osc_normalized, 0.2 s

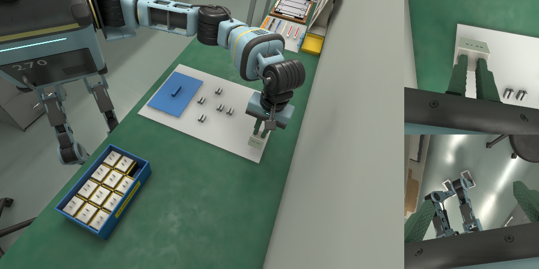R 280 -298 257, 0 0 -100, -26 -97 0, 110. L 616 513 125, 1 0 -100, -81 -59 0, 13. Base. Camera 908 152 682, -51 29 -81, 43 90 5

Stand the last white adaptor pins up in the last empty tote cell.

[0.000, 0.000, 0.000, 0.000, 0.000, 0.000, -1.00, -0.022, -0.120, 0.195, -0.001, -0.005, 0.121, 1.00, 0.000, 0.000, 0.000]
